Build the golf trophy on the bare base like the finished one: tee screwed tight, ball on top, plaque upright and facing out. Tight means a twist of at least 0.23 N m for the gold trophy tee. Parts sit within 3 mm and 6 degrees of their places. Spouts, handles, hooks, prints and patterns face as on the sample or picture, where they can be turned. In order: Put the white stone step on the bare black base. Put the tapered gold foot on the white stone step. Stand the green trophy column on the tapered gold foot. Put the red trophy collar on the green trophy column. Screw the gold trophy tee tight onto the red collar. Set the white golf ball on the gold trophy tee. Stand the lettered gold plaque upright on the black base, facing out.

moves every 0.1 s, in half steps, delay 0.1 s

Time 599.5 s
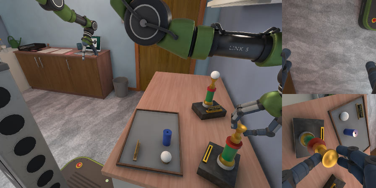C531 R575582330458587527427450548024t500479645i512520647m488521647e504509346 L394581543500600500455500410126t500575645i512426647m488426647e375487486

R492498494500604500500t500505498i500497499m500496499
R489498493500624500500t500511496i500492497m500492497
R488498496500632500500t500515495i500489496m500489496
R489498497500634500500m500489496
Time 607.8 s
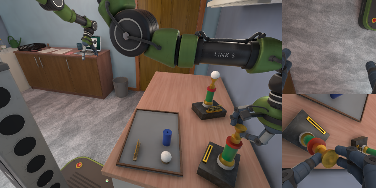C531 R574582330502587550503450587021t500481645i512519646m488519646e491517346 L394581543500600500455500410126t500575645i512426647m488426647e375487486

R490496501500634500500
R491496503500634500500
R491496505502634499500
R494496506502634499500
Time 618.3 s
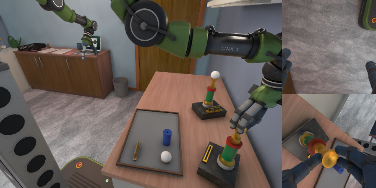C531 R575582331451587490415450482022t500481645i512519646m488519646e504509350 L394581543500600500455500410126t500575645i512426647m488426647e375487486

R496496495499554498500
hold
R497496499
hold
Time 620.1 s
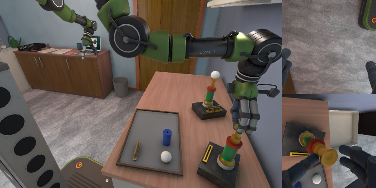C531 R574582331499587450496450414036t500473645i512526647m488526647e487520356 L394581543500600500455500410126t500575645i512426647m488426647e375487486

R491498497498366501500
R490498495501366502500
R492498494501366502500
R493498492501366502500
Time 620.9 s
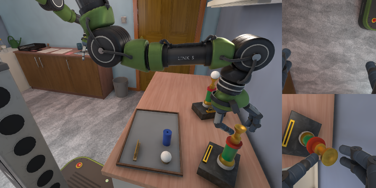C531 R574582330550586503586449506036t500473645i512526647m488526647e478524353 L393581543500600500455500410126t500575645i512426647m488426647e375487486

R501498491500366500500
R504498492500366500500
R504498494498366501500
R505498496498364501500
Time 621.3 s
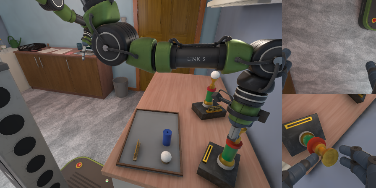C531 R574582330532586540554449568036t500473645i512526647m488526647e486520348 L393581543500600500455500410126t500575645i512426647m488426647e375487486

R505498496498364501500
R506496498498366501500
R504496501499366498500
R505496503499366498500
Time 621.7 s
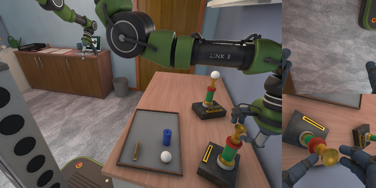C531 R575582330491587549485450585036t500473645i512526647m488526647e497513345 L394581543500600500455500410126t500575645i512426647m488426647e375487486

R503498503499370498500
R503496503497388499500
R501498504499412498500
R498498501500446500500
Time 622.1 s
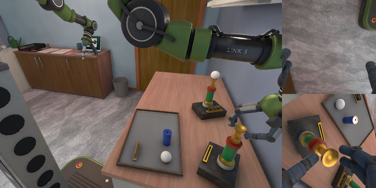C531 R575582330460587529430450551036t500473645i512526647m488526647e504508346 L394581543500600500455500410126t500575645i512426647m488426647e375487486

hold
hold
hold
hold
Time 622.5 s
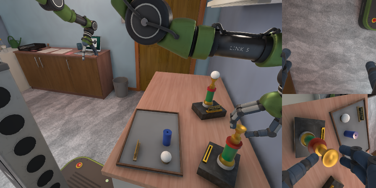C531 R575582330456587522422450539036t500473645i512526647m488526647e505508346 L394581543500600500455500410126t500575645i512426647m488426647e375487486

hold
hold
R496500501
hold
hold
R497498499
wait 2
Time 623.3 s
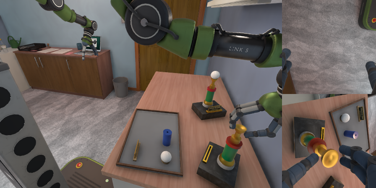C531 R575583330456587523423450539036t500473645i512526647m488526647e505508346 L394581543500600500455500410126t500575645i512426647m488426647e375487486

Rt500504500i500495500m500495500
R497496497
R497496497500502500500t500504500i500495500m500495500
R497496497500506500500t500504500i500495500m500495500
R496498499500518500500t500504500i500495500m500499500
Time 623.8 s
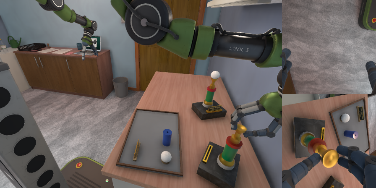C531 R575582330456587523423450540026t500478645i512521647m488522647e504508346 L394581543500600500455500410126t500575645i512426647m488426647e375487486

R495498497500538500500t500504501i500498500
R494498496500572500500t500501500i500498499m500497499
R492498494500604500500t500507498i500495498m500492498
R490498495499624498500t500510496i500492498m500489497
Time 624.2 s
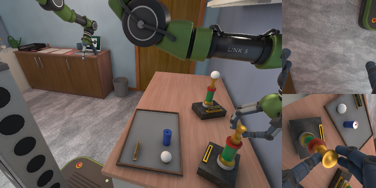C531 R575582330468587538444450566023t500479646i512519647m488520647e501510345 L394581543500600500455500410126t500575645i512426647m488426647e375487486

R490498495499632498500i500492497m500491497
R491498497500634500500t500510496i500491497m500491497
R489498497500636500500m500490497
R489498499500634500500t500511496
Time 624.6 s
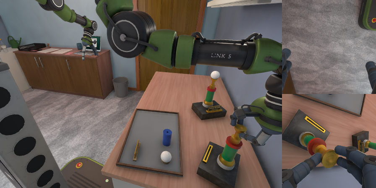C531 R574582330507587549511450586022t500480645i512518646m488519647e491517346 L393581543500600500455500410126t500575645i512426647m488426647e375487486

R490498501500634500500t500512495i500490497m500489497
R492498503502634499500
R492498503502634499500t500514495i500489497m500488496
R493496504502634499500
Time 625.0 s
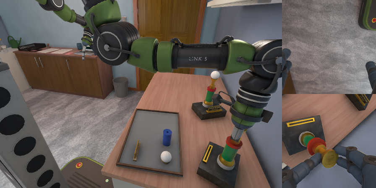C531 R574582330542586528571450549021t500481645i512518646m488519647e481522351 L394581543500600500455500410126t500575645i512426647m488426647e375487486

R496496506502634499500i500488496
R496498506502634499500
R497498505502634499500
R499498504502634499500
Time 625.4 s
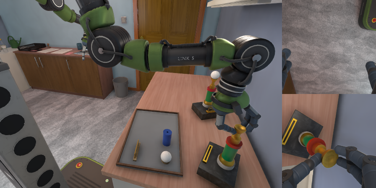C531 R574582331549586488584449480021t500481645i512518647m488519647e477524355 L394581543500600500455500410126t500575645i512426647m488426647e375487486

R501498504502636499500
R504496505502636499500
R504496505502636499500
R506498504502634499500
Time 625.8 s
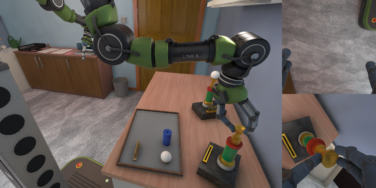C531 R574582331524586455541449424021t500481645i512518646m488519647e483522356 L394581543500600500455500410126t500575645i512426647m488426647e375487486

R505498503502634499500
R504496501501634497500
R506496498501634497500
R506498498501634497500
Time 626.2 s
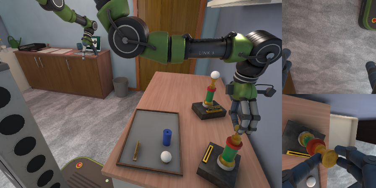C531 R575583331483586452471449419021t500480645i512518646m488519647e494517355 L394581543500600500455500410126t500575645i512426647m488426647e375487486

R505496496501636497500
R504496494501636497500
R503496495501632497500
R503498495501614497500
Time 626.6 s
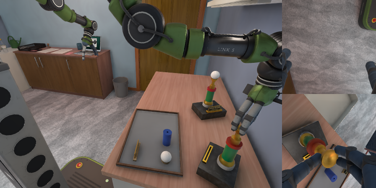C531 R575583330453586481420449467021t500480645i512518646m488519647e503510351 L394581543500600500455500410126t500575645i512426647m488426647e375487486

R501496496499588498500
R499496498499554498500
hold
hold
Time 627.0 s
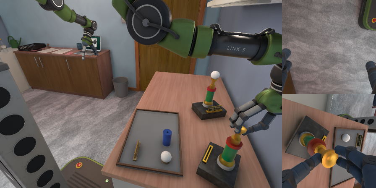C531 R575583330450587501413450502021t500480645i512518646m488519646e505508349 L394581543500600500455500410126t500575645i512426647m488426647e375487486

hold
hold
R497498499500500500500
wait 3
R497498499500500500500
hold
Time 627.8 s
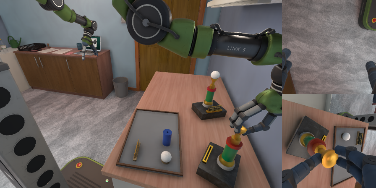C531 R575583330450586501414450503021t500480645i512518646m488519646e505508349 L394581543500600500455500410126t500575645i512426647m488426647e375487486

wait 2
R499496503499498498500t500510497i500492498m500492498
R499496503499494498500t500503499i500498499m500498499
R499496504499480498500t500499500i500501500m500501500
R499496504500460500500t500498500i500502500m500502500
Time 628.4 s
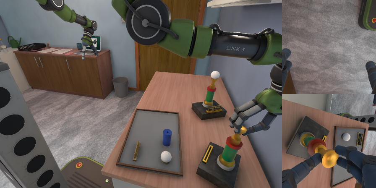C531 R575583330450587499413450499023t500479645i512519647m488520647e504509349 L394581543500600500455500410126t500575645i512426647m488426647e375487486

R497498505500428500500t500497500i500503500m500503500
R494498506500400500500t500496500i500504500m500505500
R492498507500380500500t500495500i500506500m500505500
R491498505500374500500i500504500
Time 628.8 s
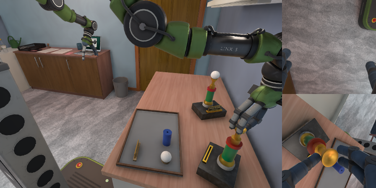C531 R575582331458587473427450454032t500475645i512524647m488525647e501512353 L394581543500600500455500410126t500575645i512426647m488426647e375487486

R491498503500372500500
R490498501500372500500
R489498499501372502500
R491498499501372502500
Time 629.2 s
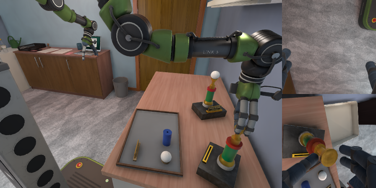C531 R574582331490586451482450415036t500473645i512526647m488526647e491518356 L394581543500600500455500410126t500575645i512426647m488426647e375487486

R491498497500372500500
R491498497500374500500
R490498495498374501500
R492498494498372501500
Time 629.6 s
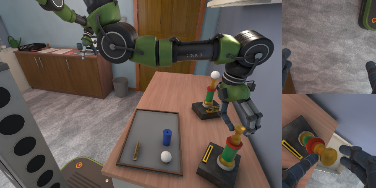C531 R574582330528586458548449428036t500473645i512526647m488526647e481523356 L394581543500600500455500410126t500575645i512426647m488426647e375487486

R494500494500372500500
R496500493500372500500
R495500491500372500500
R497498491498372501500
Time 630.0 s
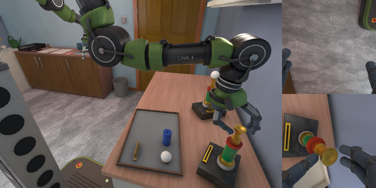C531 R574582330550586491585449484036t500473645i512526647m488526647e477524354 L393581543500600500455500410126t500575645i512426647m488426647e375487486

R499498492498372501500
R499498492498372501500
R500498494499372503500
R502498493498372501500
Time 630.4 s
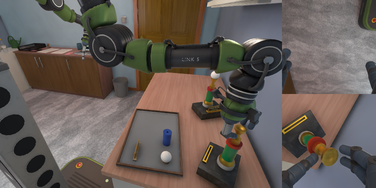C531 R574582329541586529570450550036t500473645i512526647m488526647e481522350 L393581543500600500455500410126t500575645i512426647m488426647e375487486

R504498494498372501500
R504498494500372500500
R505496496498372501500
R506496498498372501500
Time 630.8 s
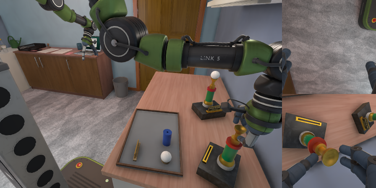C531 R574582329508586550513450585036t500473645i512526647m488526647e491517346 L394581543500600500455500410126t500575645i512426647m488426647e375487486

R504498501498372501500
R504498501500376500500
R503498503499392498500
R503496501499416498500
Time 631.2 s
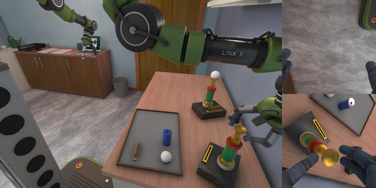C531 R575582329471587541450450571036t500473645i512526647m488526647e501510345 L394581543500600500455500410126t500575645i512426647m488426647e375487486

R498496501499450498500
R497496499500476500500
hold
R497498499
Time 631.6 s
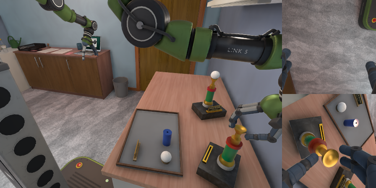C531 R575582329463587533435450558036t500473645i512526647m488526647e503509345 L394581543500600500455500410126t500575645i512426647m488426647e375487486

hold
Rt500503501i500495500m500495500
R496498501499504498500t500504501i500494500m500494500
R496500501499506498500t500505500
R494500502500506500500t500506500i500494500m500494500
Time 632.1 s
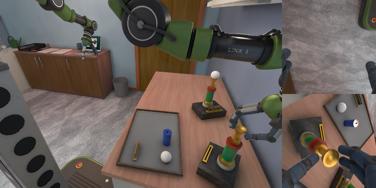C531 R575582329464587533436451559030t500476646i512522647m488522647e502509345 L394581543500600500455500410126t500575645i512426647m488426647e375487486

R496500499500508500500t500506500i500499500m500499500
R496500499500518500500t500506500
R495500497500536500500t500504498i500496498m500496498
R493498498502572499500t500508496i500490497m500490497
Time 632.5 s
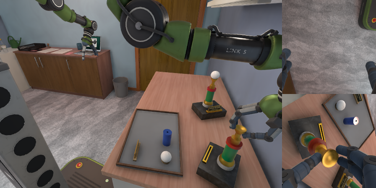C531 R575583329466587536441451564024t500480646i512521647m488522647e501510345 L394581543500600500455500410126t500575645i512426647m488426647e375487486

R491498497502604499500t500513494i500486496m500486496
R488496496500624500500t500514494i500487496m500487496
R489496497500630500500
R489496497500632500500
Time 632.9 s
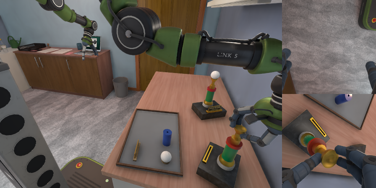C531 R574583330495587550490450586021t500481645i512518646m488519646e493516346 L394581543500600500455500410126t500575645i512426647m488426647e375487486

R489496499502634499500
R490496501502634499500
R491496503502632499500
R491496505500632500500
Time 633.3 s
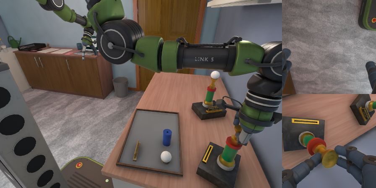C531 R574583330534586537557450565021t500481645i512518646m488519646e482522350 L394581543500600500455500410126t500575645i512426647m488426647e375487486

R492496507502632499500
R494496506502634499500
R496496506502634499500
R496496508502632499500
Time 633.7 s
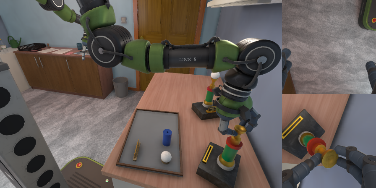C531 R574583330551586500586449502021t500481645i512518646m488519646e477524354 L394581543500600500455500410126t500575645i512426647m488426647e375487486

R498496507502628499500
R497496505502612499500
R499496504502590499500
R497496503502554499500
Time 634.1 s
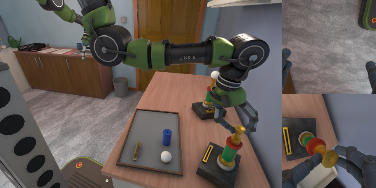C531 R574583331538586466564449443021t500481645i512518647m488519646e480523356 L394581543500600500455500410126t500575645i512426647m488426647e375487486

R496494501502526499500
hold
hold
hold
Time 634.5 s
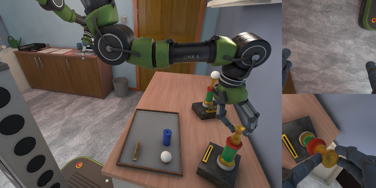C531 R574583331531587461553450432020t500481644i512518647m488519646e481523356 L394581543500600500455500410126t500575645i512426647m488426647e375487486

R496496499499498498500t500510497i500491497m500491497
R496496499499494498500t500503499i500497499m500497499
R496494499499480498500t500499500i500501500m500501500
R495494497500462500500t500498500i500502500m500502500
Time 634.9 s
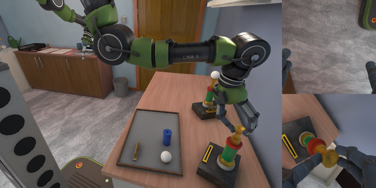C531 R574583331533586462556450434023t500480645i512520647m488520647e480523356 L394581543500600500455500410126t500575645i512426647m488426647e375487486

R494496496500430500500t500497500i500502500m500503500
R494498494498402501500t500496500i500503500m500503500
R493498492498384501500t500494500i500505499m500505499
R495498491500378500500t500496501m500503500
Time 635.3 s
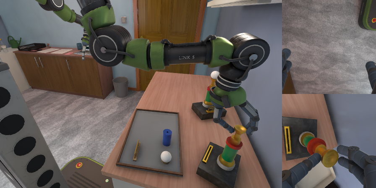C531 R574583331548586483582449472031t500476645i512524647m488524647e477524355 L393581543500600500455500410126t500575645i512426647m488426647e375487486

R497498491500376500500i500502500m500502500
R499500490500378500500i500501500
R499498492498394501500
R498498494498418501500
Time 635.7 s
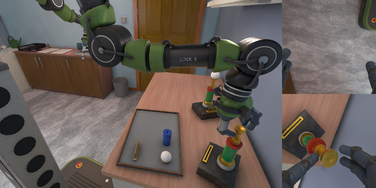C531 R574583330546586520579449534036t500473646i512526647m488526647e480523351 L393581543500600500455500410126t500575645i512426647m488426647e375487486

R497498497498450501500
hold
hold
hold
